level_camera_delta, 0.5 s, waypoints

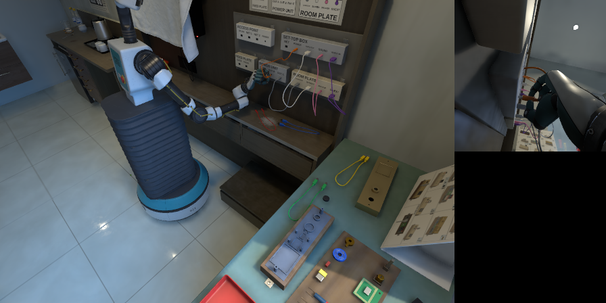R 191 641 1271, 94 -9 -34, -14 -98 -14, 0, tips 17 35 105, 19 54 108, 7 45 63, -10 43 56, -22 42 51. Base. Camera 1643, -5 68 73, 100 7 0

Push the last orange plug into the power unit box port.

R504499503t502514493i502486491m500500501r500500500l500500500 B500500500
